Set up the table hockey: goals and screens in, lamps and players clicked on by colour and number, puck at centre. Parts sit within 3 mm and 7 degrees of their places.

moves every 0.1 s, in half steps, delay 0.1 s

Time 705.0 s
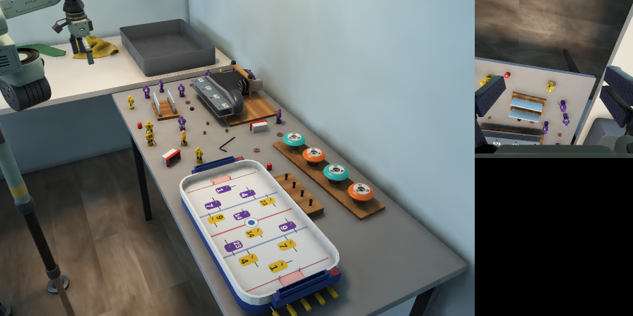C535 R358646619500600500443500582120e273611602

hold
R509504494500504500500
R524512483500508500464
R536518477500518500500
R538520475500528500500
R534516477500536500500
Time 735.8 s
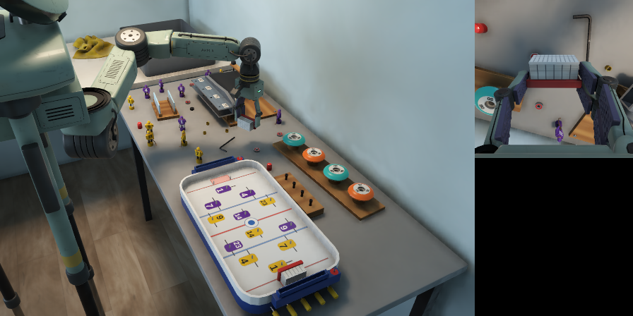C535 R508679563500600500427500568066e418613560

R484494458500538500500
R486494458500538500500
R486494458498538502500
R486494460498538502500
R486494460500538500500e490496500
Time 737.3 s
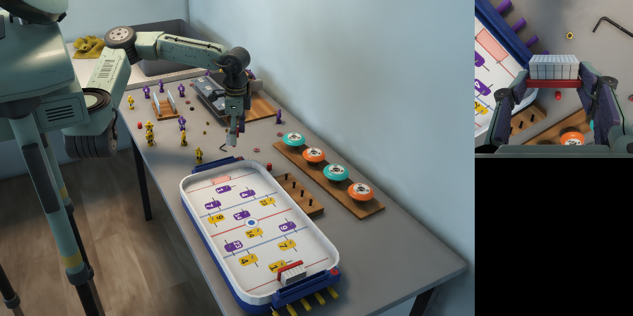C535 R497674530500600501526499597066e412613561

R486494460498538500500e502504500
R486494458498538500500
R486494458500538502500
R486496460500538502500
R486496458500538500500
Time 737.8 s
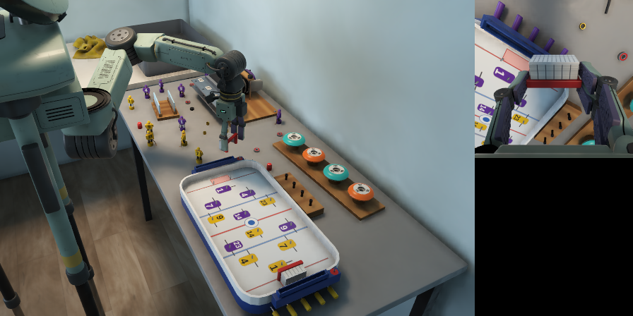C535 R493672519500600501557500582066e413614561

R486498458500536500500e508504502
R486498458500538500500e510500500
R486500458500538502500e512506503
R486506460498538502500e514510501
R485518456498538502500
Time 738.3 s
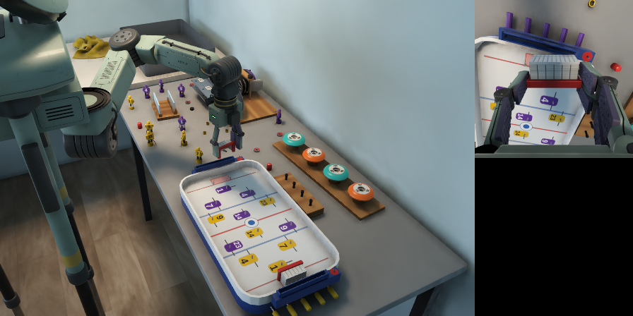C535 R489672510500600501579500561066e415615561

R485530456500534500500
R489550467500522500500
R492562482500510500500
R496558491e507524504
R500540498e502510502
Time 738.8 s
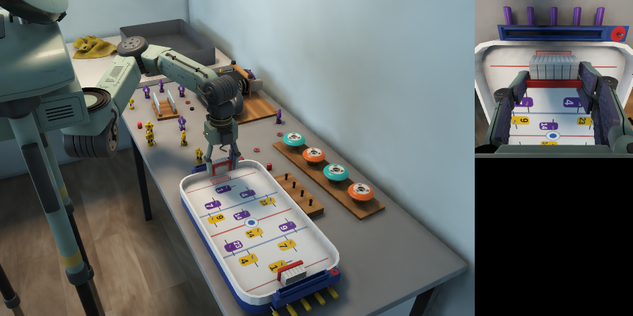C535 R486683502499600500590500543066e419621562

R500520500e500508502
R500506500e498502502
Re498500502
hold
R500500500
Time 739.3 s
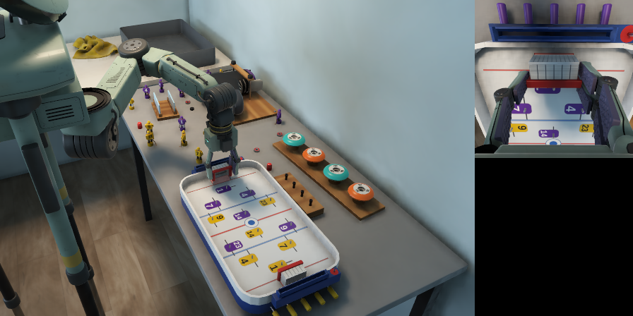C535 R486687501500600500590500543066e420622562

R500504500
R500508500500502500500
R500512500
R500512502
R500512500
